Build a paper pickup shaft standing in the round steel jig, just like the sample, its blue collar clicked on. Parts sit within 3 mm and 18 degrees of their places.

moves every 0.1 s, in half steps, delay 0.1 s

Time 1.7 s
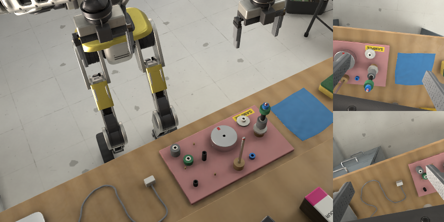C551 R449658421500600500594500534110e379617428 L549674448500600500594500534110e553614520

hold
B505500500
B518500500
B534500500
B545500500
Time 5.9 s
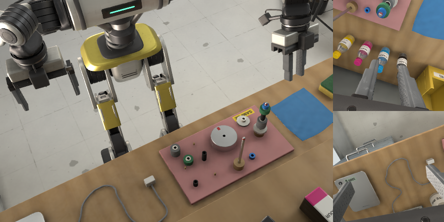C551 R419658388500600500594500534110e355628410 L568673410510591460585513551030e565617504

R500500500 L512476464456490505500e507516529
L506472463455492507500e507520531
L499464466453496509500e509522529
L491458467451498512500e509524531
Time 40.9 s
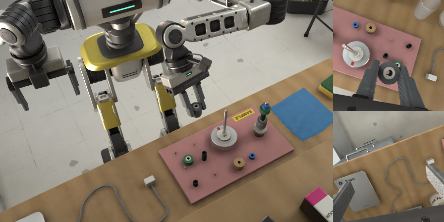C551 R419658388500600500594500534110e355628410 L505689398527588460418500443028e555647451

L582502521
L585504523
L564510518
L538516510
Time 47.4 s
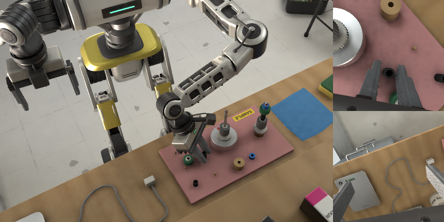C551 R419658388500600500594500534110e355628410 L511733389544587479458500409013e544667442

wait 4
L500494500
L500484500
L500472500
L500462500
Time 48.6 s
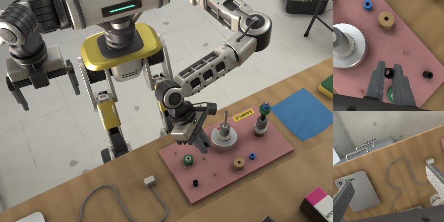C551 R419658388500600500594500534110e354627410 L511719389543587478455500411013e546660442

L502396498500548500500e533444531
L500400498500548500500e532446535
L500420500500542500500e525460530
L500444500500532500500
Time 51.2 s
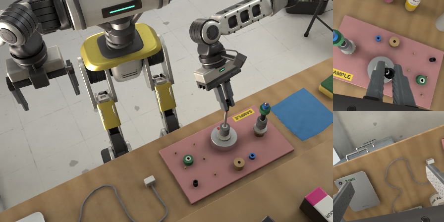C551 R419658388500600500594500534110e355628410 L526693404528587460418500443013e568648469

L500512500
L500510500
hold
hold
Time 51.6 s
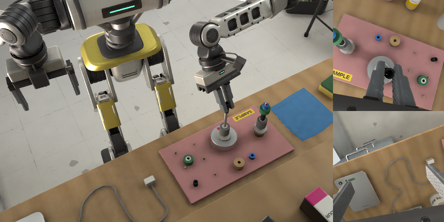C551 R419658388500600500594500534110e355628410 L526695404528587460418500443013e568649469

hold
L500520500
L502542500
L502554502e502518502
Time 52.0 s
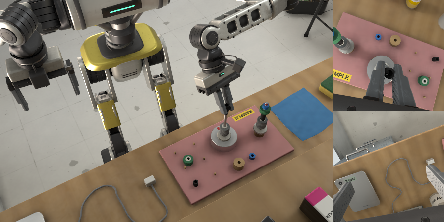C551 R419658388500600500594500534110e355628410 L526698404528587460418500443013e568650469

L500556502
L500550502
L500544502
L500528500
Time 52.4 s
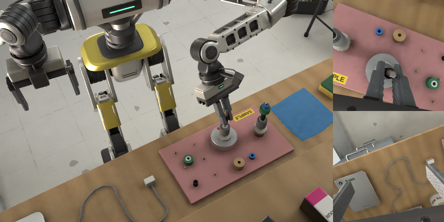C551 R419658388500600500594500534110e355628410 L526710404528587460418500443013e568655469

L500512500
hold
L500500500500500500518
hold
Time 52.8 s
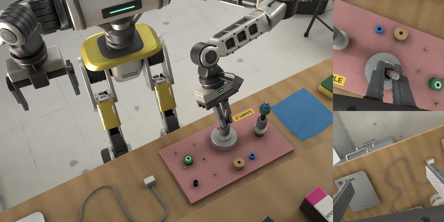C551 R419658388500600500594500534110e355628410 L526713404528587460418500443018e568657469

hold
L500500500
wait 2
L498474498500502500516
L495446497
L493424495500506500500
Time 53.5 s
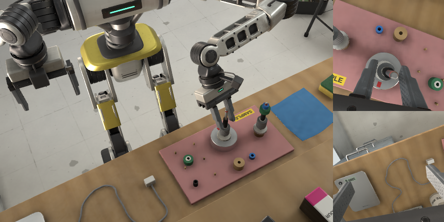C551 R419658388500600500594500534110e355628410 L526711404527587460418500443046e568656469

L484416490500514500500e496456499
L464436475502530500500
L441470463500546500500
L437518461500548500500
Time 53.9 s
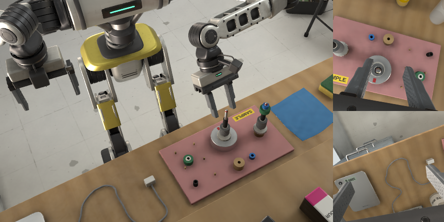C551 R419658388500600500594500534110e355628410 L522695401522587457411500454047e567648468

L444558464500544500500
L448580468500540500500
L453586471500538500500
L455586473498536502500e484540478
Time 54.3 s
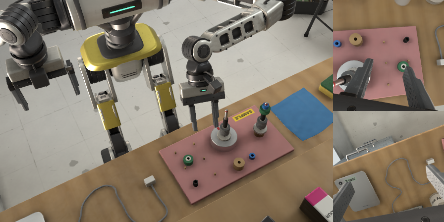C551 R419658388500600500594500534110e355628410 L509704393507588452401501487047e564653461

L458584476498534502500
L463572482500528500500
L471556484500522500500
L484530490498512500500
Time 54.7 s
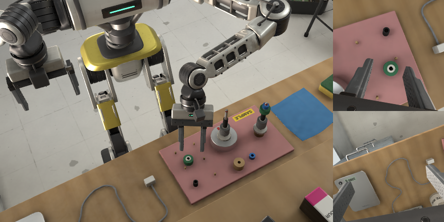C551 R419658388500600500594500534110e355628410 L499722388494588452401500512047e560662456

L496510499500504500500
hold
hold
L502500500
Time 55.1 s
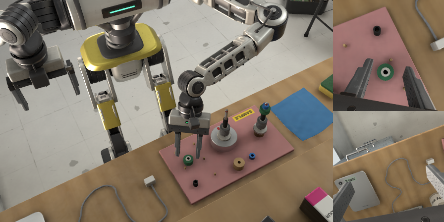C551 R419658388500600500594500534110e355628410 L497726387492588453402500518047e559664455

hold
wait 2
L500516502
L500532502
L500536500
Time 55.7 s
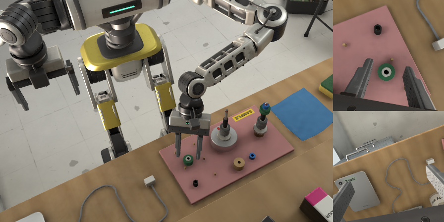C551 R419658388500600500594500534110e355628410 L497728387492588452402500518047e559665455

L500530500500500500493
L500520500
L500512500
hold
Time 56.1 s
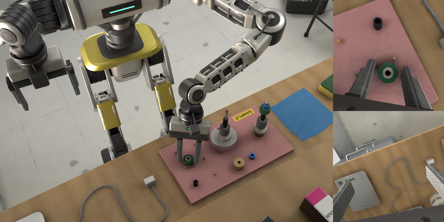C551 R419658388500600500594500534110e355628410 L497733387492588453402500518040e558668455

hold
L500500500500500500460
hold
hold
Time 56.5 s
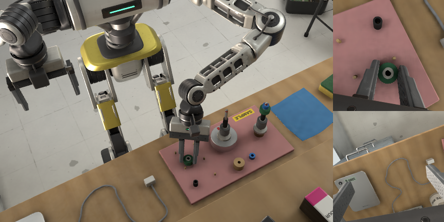C551 R419658388500600500594500534110e355628410 L497734387492588453402500518028e558669455

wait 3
L500494500
L500486500
L500474500e504478499
L500462500
L502446502500508500500
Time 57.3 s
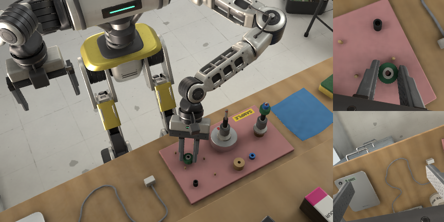C551 R419658388500600500594500534110e355628410 L497731387492588452402500518028e558666455

L504434501500518500500
L508438501500538502500
L512452500500554500500
L516460501500562500500
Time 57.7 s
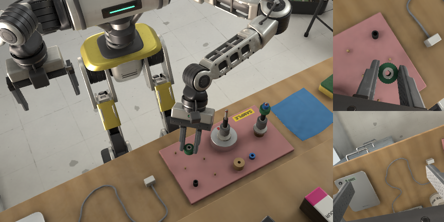C551 R419658388500600500594500534110e355628410 L498718387484588454405500533028e562659458

L517464503500564500500
L517462503500564500500
L517464505500566500500
L517464505500566500500
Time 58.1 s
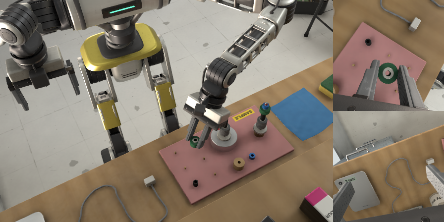C551 R419658388500600500594500534110e355628410 L502709388465588467431500572028e565657463

L517466507500564500500
L517464507500564500500
L519464507500566500500
L521464507500566500500
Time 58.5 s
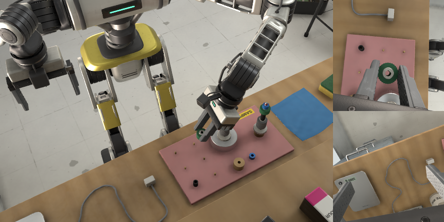C551 R419658388500600500594500534110e355628410 L506701389453587487473500596028e564657461

L522464509500564500500
L522466509498562500500
L523468506498560500500
L519478505500552498500
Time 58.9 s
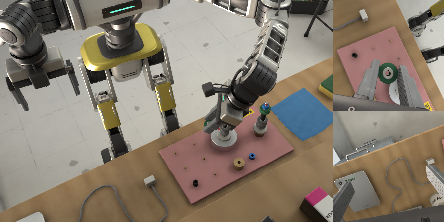C551 R419658388500600500594500534110e355628410 L511693391452587510521500598028e558655454

L515488504500538498500
L509498503500520500500
hold
hold
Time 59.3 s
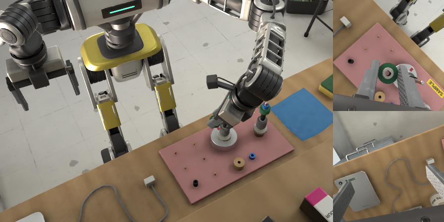C551 R419658388500600500594500534110e355628410 L514690392457587523549500587028e553653448

hold
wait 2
L513500520e519494519
L529500542
L537500557500500500500
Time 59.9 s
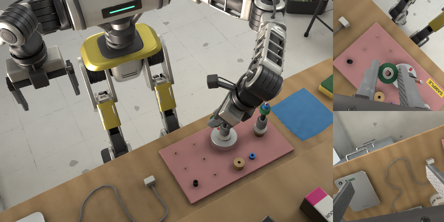C551 R418658387500600500594500534110e355628410 L515690393457587524549500587028e555652450

L538504561
L530512546
L516516526
L506512509
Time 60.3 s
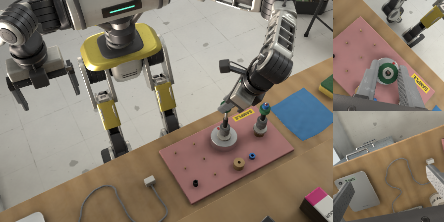C551 R419658388500600500594500534110e355628410 L523692405457587523549501587028e564654461

hold
L500500500
hold
L500500500
L500502500
L500506500
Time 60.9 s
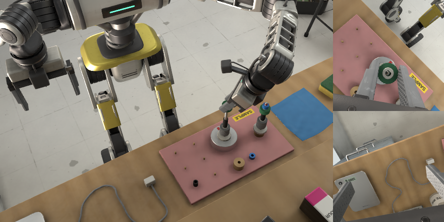C551 R419658388500600500594500534110e355628410 L524693406457587524549500587028e565654463

L500508500
L500510500
L500510500
L500510500
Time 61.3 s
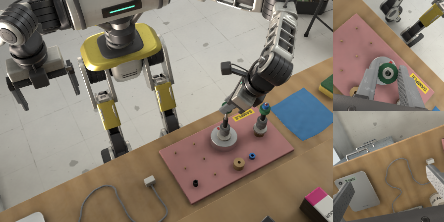C551 R419658388500600500594500534110e355628410 L524695406457587524549500587028e565655463

L500506500
hold
L500500500
hold
L500504500
L500516500
